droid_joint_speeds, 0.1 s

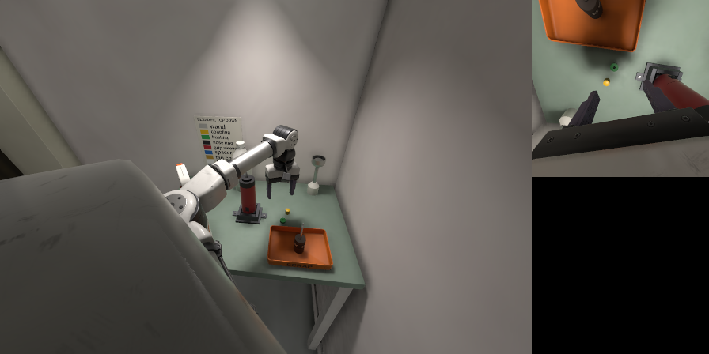R joints -90 99 82 88 82 99 119, 628 396 1044, -1 1 -100, -88 48 1, 78. Torso joints 671. Base. Head 46 35. Camera 231 63 1480, 57 59 -57, 72 -69 0

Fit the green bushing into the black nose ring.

[-0.02, -0.17, 0.12, 0.19, 0.20, -0.19, 0.61, 0.29, 0.000, 0.000, 0.000, 0.00, 0.00, 0.00]
